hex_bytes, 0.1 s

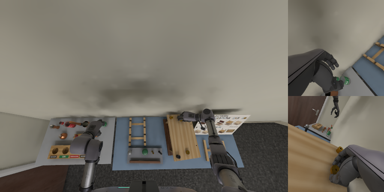R 336 887 141, -26 97 -2, -93 -25 26, 26, tips 15 25 124, 22 65 126, 5 67 125, -11 40 66, -27 37 59. L -306 723 52, -12 99 -7, -7 -8 -99, 42, tips 15 -19 124, 23 -75 126, 5 -75 125, -11 -40 66, -27 -37 59. Base. Head 0 67. Camera 1074, 0 92 39, 100 0 0

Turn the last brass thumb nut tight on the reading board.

8008008008197F684CE618007D18017F17DA8038007E9801800800800800800800800800800800800800908800800800800800800800800800800800800800800800800800800800800
